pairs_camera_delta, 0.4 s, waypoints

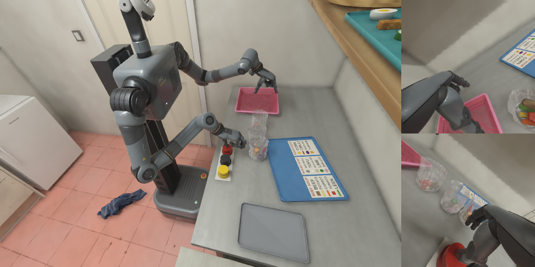R 175 61 942, 24 71 67, 96 -5 -29, 56, tips 16 11 123, 27 83 125, 6 83 125, -13 40 67. L 380 -248 1046, 13 71 69, -99 4 15, 69, tips 17 13 122, 29 -101 125, 6 -44 75, -13 -40 66. Base. Camera 780, -13 -71 -69

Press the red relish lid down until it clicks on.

R: position x=+5 y=-37 z=-34 rotation rx=+0.0 ry=-0.8 rz=+1.0 grip=+1 thumb thumb_x=+1 thumb_y=-1 thumb_z=+1 index index_x=+0 index_y=+1 index_z=+0 middle middle_x=+0 middle_y=+0 middle_z=+0 ring ring_x=+0 ring_y=+0 ring_z=-1 | L: position x=+2 y=+1 z=+0 rotation rx=+0.0 ry=-0.1 rz=+0.1 grip=+1 thumb thumb_x=+0 thumb_y=+0 thumb_z=+0 index index_x=+0 index_y=-4 index_z=-1 middle middle_x=+0 middle_y=+0 middle_z=+0 ring ring_x=+0 ring_y=+0 ring_z=+0 | base forward=+0 left=+0 turn_left=+0.0
